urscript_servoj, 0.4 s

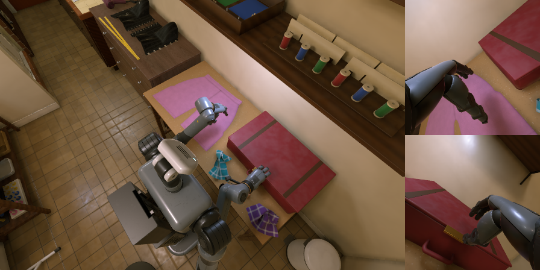R joints -22 19 -35 142 -37 -56 40, 449 -149 195, 54 -1 -84, 84 -1 54, 48, tips 17 16 124, 26 79 125, 6 81 125, -15 79 121. L joints 12 14 -4 134 10 -107 16, 496 243 220, -1 0 -100, -100 0 1, 96, tips 17 13 122, 29 -106 123, 6 -107 125, -18 -107 121. Torso joints 661. Base. Camera 18 -205 1218, 29 37 -88, 79 -62 0
servoj([-0.3859, 0.3397, -0.6137, 2.4868, -0.6459, -0.9770, 0.6974]) # right
rq_move(128) # right
set_thumb([0.017, 0.016, 0.124]) # right
set_index([0.026, 0.079, 0.125]) # right
set_middle([0.006, 0.081, 0.125]) # right
set_ring([-0.015, 0.079, 0.121]) # right
servoj([0.2063, 0.2495, -0.0772, 2.3304, 0.1672, -1.8633, 0.2788]) # left
rq_move(0) # left
set_thumb([0.017, 0.013, 0.122]) # left
set_index([0.029, -0.106, 0.123]) # left
set_middle([0.006, -0.107, 0.125]) # left
set_ring([-0.018, -0.107, 0.121]) # left
set_torso([0.661])
set_base([0.000, 0.000, 0.0000])

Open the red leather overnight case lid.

servoj([-0.6382, 0.2482, -0.5423, 2.3111, -1.2166, -0.4580, 1.1519]) # right
rq_move(141) # right
set_thumb([0.017, 0.018, 0.124]) # right
set_index([0.026, 0.074, 0.124]) # right
set_middle([0.006, 0.077, 0.124]) # right
set_ring([-0.015, 0.077, 0.121]) # right
servoj([0.2064, 0.2497, -0.0771, 2.3315, 0.1668, -1.8635, 0.2788]) # left
set_base([0.000, 0.000, -0.0001])
